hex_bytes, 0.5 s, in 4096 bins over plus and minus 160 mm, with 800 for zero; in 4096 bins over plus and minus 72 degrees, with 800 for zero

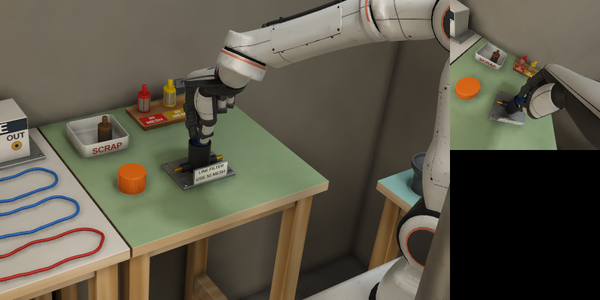R 12 776 1269, 0 100 7, -34 -6 94, 3, tips 20 56 175, 34 82 179, 8 78 177, -14 61 80, -32 59 73. Camera 873, 4 54 84, 100 -8 0

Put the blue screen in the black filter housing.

80180380280080080087180B6578028049517F080D97280A8037C18918177CD86D
